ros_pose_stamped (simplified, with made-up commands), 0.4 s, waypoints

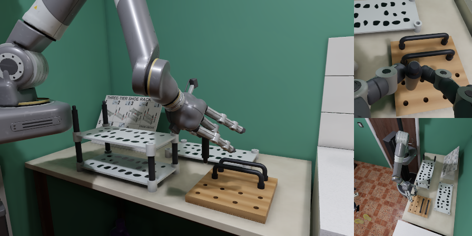R 454 -341 215, 76 7 -64, 11 -99 1, 16, tips 0 -21 175, 30 107 171, 0 18 177, -30 94 176. Camera -94 -797 410, 67 71 -20, 72 -69 -2
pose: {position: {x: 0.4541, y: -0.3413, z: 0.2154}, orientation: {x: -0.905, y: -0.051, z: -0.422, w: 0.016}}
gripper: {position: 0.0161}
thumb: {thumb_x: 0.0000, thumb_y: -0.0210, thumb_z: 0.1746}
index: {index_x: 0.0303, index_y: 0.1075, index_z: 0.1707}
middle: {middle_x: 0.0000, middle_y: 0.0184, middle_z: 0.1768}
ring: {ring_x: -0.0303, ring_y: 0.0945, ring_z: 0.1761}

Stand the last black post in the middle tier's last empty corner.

pose: {position: {x: 0.3906, y: -0.2293, z: 0.2710}, orientation: {x: -0.874, y: -0.239, z: -0.408, w: 0.112}}
gripper: {position: 0.0012}
thumb: {thumb_x: 0.0000, thumb_y: -0.0038, thumb_z: 0.1677}
index: {index_x: 0.0303, index_y: 0.1077, index_z: 0.1705}
middle: {middle_x: 0.0000, middle_y: -0.0077, middle_z: 0.1648}
ring: {ring_x: -0.0303, ring_y: 0.0940, ring_z: 0.1763}
